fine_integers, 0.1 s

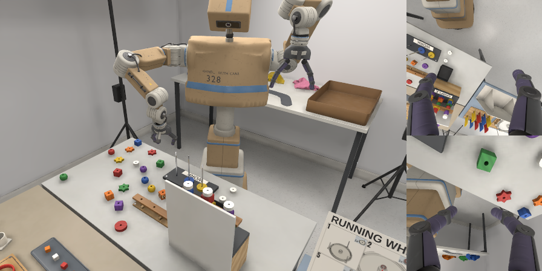R 248 -285 915, -44 1 -90, -1 -100 0, 58, tips 0 -37 146, 0 37 147. L 376 250 1284, 3 0 -100, -1 100 0, 126, tips 0 75 146, 0 -74 147. Base. Camera 1410 29 1630, -87 -9 -49, -11 99 1
24763,-28496,91477,-30557,137,7047,5764,0,-3746,14591,0,3678,14668,37575,25015,128390,-91,31146,-10,12610,0,7455,14602,0,-7405,14655,0,0,0

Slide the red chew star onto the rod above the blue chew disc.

24315,-29088,91404,-30801,-1941,7110,5807,0,-3842,14591,0,3779,14670,37590,24994,128394,-91,31144,-6,12610,0,7455,14602,0,-7405,14655,21,0,4
